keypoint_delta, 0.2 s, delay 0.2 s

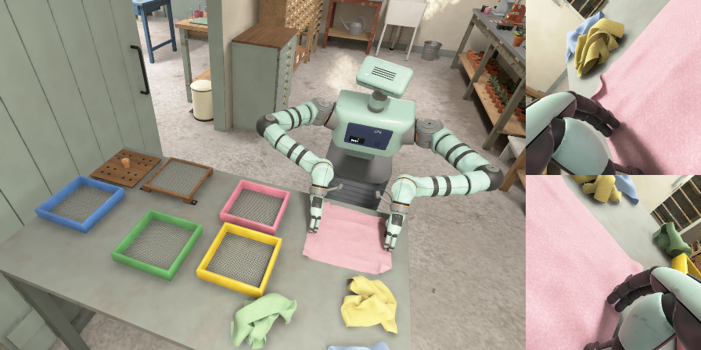R 228 845 758, -1 100 1, -26 0 -97, 48, tips 13 9 104, 18 69 105, 4 70 105. L 474 845 690, 0 100 0, 27 0 96, 48, tips 13 -9 105, 18 -70 106, 4 -70 105. Base. Camera 858, 3 63 77, 100 -4 0

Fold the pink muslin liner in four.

R500504500494499476507499526t500514500i500485500m500488500 L500503500493499477507499526t500487500i500514500m500514500 B500500500
